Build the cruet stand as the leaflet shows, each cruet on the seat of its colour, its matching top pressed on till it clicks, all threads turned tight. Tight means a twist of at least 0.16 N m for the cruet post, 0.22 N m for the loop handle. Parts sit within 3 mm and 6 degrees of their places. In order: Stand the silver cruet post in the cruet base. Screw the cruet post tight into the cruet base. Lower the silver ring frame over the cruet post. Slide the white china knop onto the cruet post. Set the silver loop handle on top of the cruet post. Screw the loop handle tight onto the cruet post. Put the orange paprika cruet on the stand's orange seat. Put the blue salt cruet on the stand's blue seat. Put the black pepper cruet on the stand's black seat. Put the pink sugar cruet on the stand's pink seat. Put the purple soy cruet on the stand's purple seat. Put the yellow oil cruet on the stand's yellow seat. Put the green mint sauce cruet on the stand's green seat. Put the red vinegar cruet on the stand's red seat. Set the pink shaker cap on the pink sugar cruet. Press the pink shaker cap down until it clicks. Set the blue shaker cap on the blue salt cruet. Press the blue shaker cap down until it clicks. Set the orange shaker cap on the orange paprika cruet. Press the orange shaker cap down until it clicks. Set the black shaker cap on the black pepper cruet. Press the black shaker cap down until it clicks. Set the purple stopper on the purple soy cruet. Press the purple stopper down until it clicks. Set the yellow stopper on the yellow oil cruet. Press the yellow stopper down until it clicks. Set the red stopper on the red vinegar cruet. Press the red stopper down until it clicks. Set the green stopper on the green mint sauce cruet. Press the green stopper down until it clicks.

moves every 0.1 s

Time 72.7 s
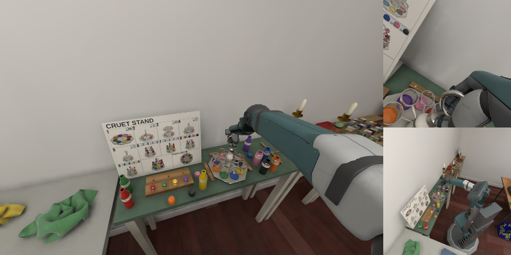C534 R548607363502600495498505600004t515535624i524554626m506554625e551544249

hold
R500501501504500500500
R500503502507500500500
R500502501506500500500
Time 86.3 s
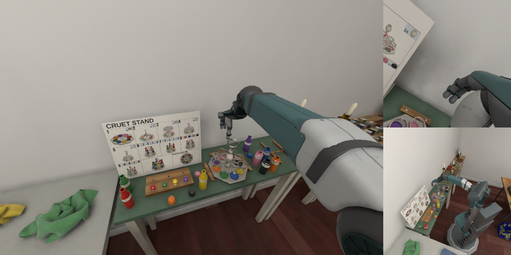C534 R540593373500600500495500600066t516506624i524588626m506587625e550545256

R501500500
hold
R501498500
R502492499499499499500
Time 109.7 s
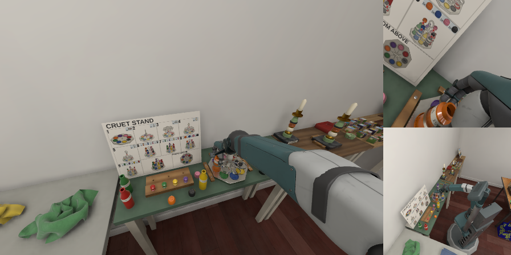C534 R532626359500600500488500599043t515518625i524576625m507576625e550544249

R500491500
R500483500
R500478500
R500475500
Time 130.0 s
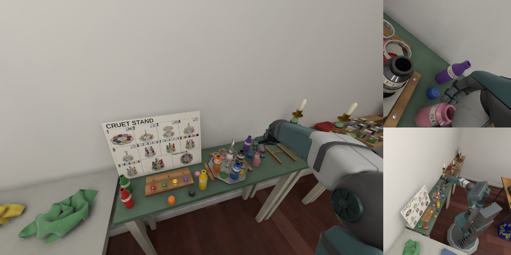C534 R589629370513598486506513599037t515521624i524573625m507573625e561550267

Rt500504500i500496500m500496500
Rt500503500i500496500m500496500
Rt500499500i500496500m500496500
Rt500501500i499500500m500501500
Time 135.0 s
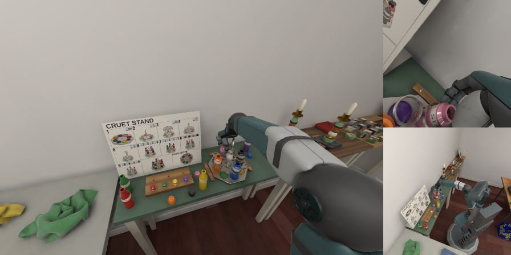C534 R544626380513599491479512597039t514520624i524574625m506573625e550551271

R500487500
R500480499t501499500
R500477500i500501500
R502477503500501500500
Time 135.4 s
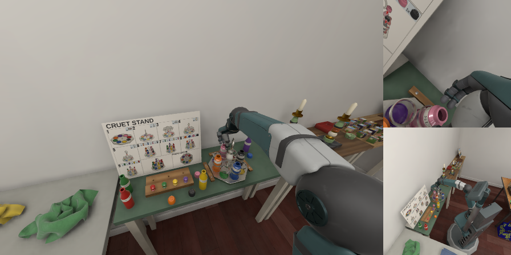C534 R544620380513599491479512597039t515520624i524574625m506574625e550550270

R506477509501503501500
R514477515502506502500
R525478520502509503500
R536482521503512503500
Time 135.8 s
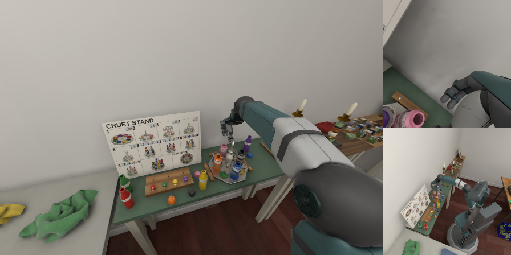C534 R550609386510599492487509599040t515519624i524575625m506574625e552552273

R545488521504514503500
R550494518504514503500
R553500516504514503500
R551506512504514503500
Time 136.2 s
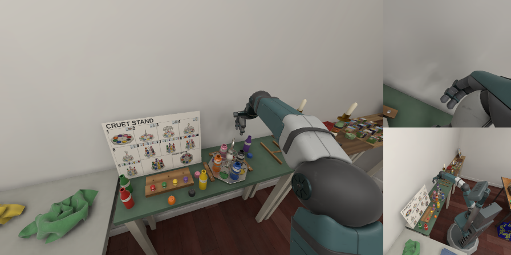C534 R567605393504600495505505600040t515519624i524575625m506574625e557556279

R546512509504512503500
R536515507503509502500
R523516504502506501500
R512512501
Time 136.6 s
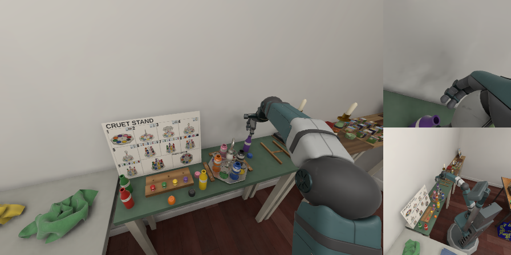C534 R584611397500600500522501598040t515519624i524575625m506574625e562558282

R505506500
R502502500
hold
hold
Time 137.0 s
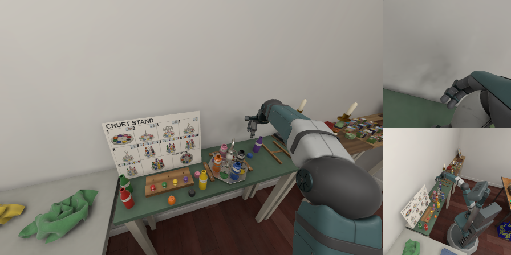C534 R585613397500600500522500597040t515519624i524575625m506574625e563558282

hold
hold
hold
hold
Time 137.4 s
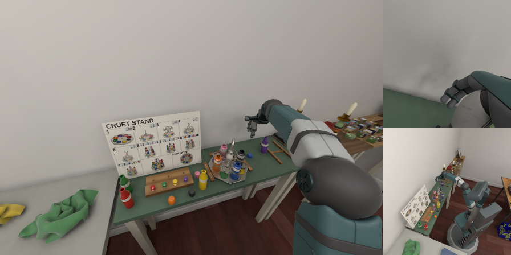C534 R585613397500600500522500597040t515519624i524575625m506574625e563558282

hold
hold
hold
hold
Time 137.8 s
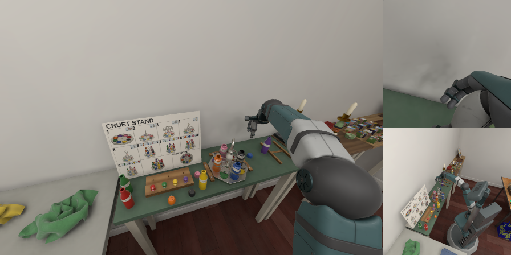C534 R585613397500600500522500597040t515519624i524575625m506574625e563558282

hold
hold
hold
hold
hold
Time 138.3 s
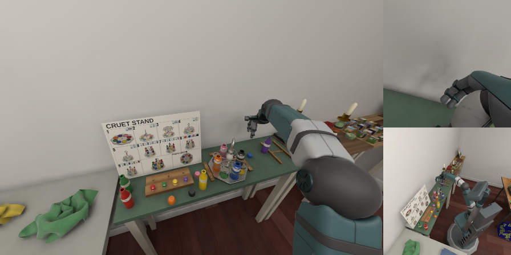C534 R585613397500600500522500597040t515519624i524575625m506574625e563558282

hold
R504493499500501500500t500504500i500495500m500496500
R509487498500502500500
R519485497500503500500t500504500i500495500m500496500
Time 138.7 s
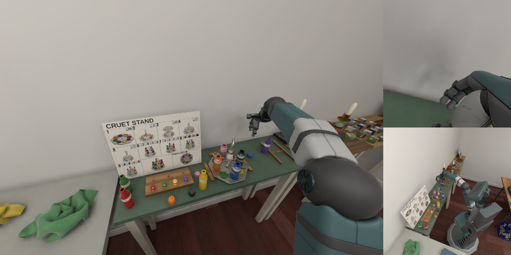C534 R588610396500600500524500597033t515522624i524570625m506571625e563558282

R528487496500505500500t500503500i500497500m500497500
R538493495500506500500t500501500i500499500m500499500
R543499494500507500500t500506499i499497499m500497499
R541506495500507500500t500501500i500499500m501500500
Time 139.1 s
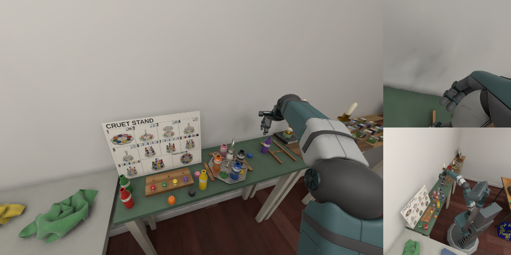C534 R604607394500600500533500594027t515526624i523568625m506568624e568560282

R534511496500505500500t500506499i500496499m500497499
R523513497500503500500t500500501i500501500m500500501
R513512498501502500500t500507499i500497500m500497500
R506508498t500497501i500502501m500501501
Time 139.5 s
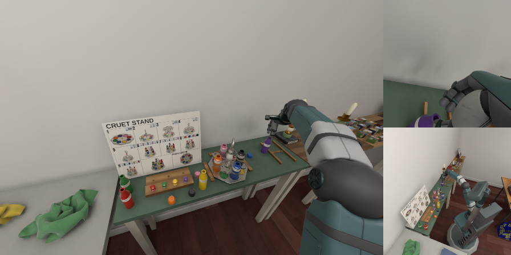C534 R612612393500600500537500593024t516528624i524567625m506567625e571561283

hold
hold
hold
R500507500i500501500
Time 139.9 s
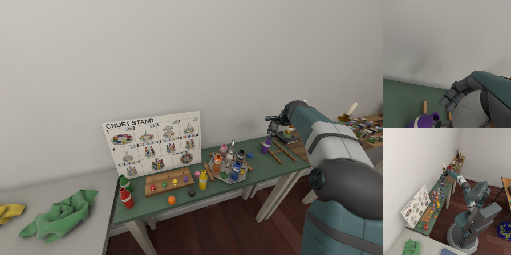C534 R612613393500600500538500593027t515526624i524568625m506568625e572561283

R500513500
R500516500
R500514500500500500500
R500508500
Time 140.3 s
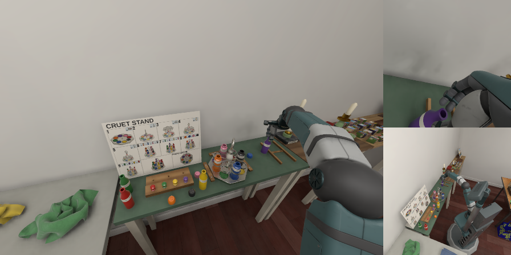C534 R612619393500600500538500593028t515525624i524568625m506568625e572561283

hold
R500500500
hold
Rt500505500i500495500m500495500
hold
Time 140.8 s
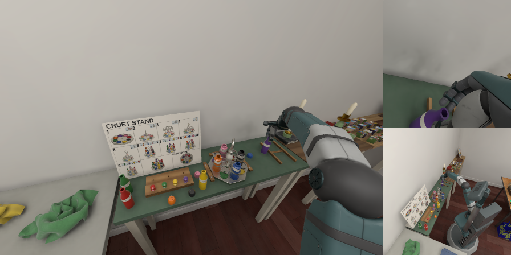C534 R612620393500600500538500593024t515527625i524566626m506566625e572561283

Rt500505500i500495500m500495500
Rt500505500i500494500m500495500
Ri500495500m500495500
Rt500504500i500494500m500495500
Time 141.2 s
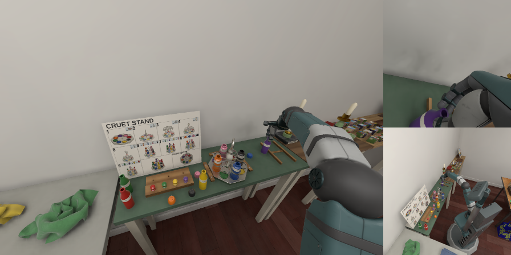C534 R612620393500600500538500593014t516532625i524560626m506561626e572561283

Rt499500500i500494500m500500499
Rt500505499i500498499m500498499
Rt501512497i499497498m500495498
Rt501514496i499497498m500494498
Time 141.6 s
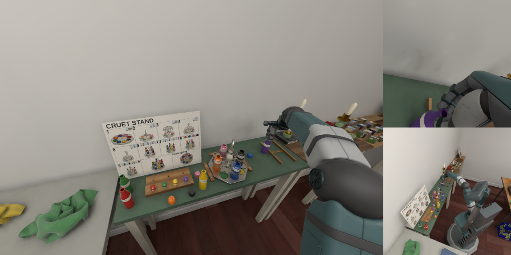C534 R612620393500600500538500593011t515533625i524559625m506560625e572561283

R500499500t501512496i499496498
R499492499i499494498m500493497
R496483498500499500500t501511496
R487477495500498500500
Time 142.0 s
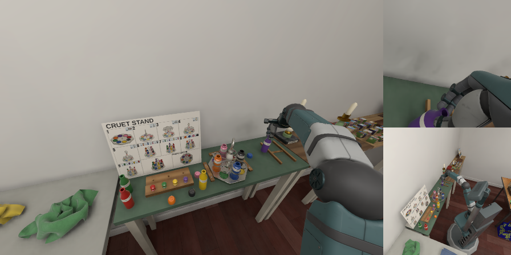C534 R611615393500600500537500593011t515534624i524558625m507560625e571561282

R477475492500497500500t501513496i498494498m499492497
R465475489500495500500t502515496i498493498
R456476489500493500500t502516495i498492498m499491497
R452477489499492500500
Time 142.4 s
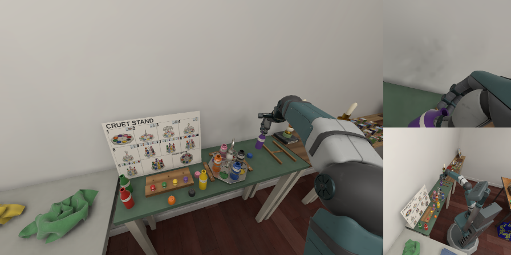C534 R595605388501600501529499596010t516534624i524558626m506560626e565555276

R450478490499492500500m500491496
R449478491500492501500
R449479491500492501500
R449480491500491500500
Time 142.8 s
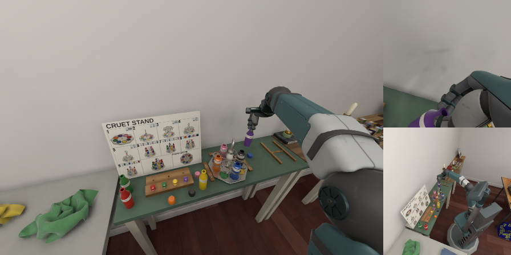C534 R574596384500600501517499599010t516534624i524558626m506559626e558550269

R448481490500491500500
R448482489500491501500
R448484488499491501500
R448488486499490500500
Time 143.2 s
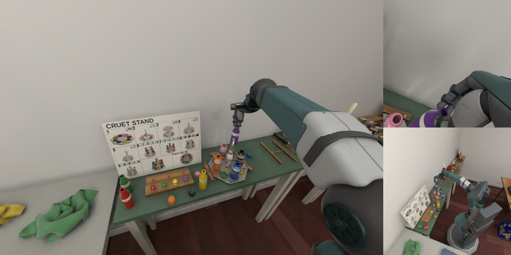C534 R553589379500600500503500600010t516534624i524558626m506559626e553548263

R450493485500490500500
R458503485500492500500
R467512486500494501500
R477522489500496501500
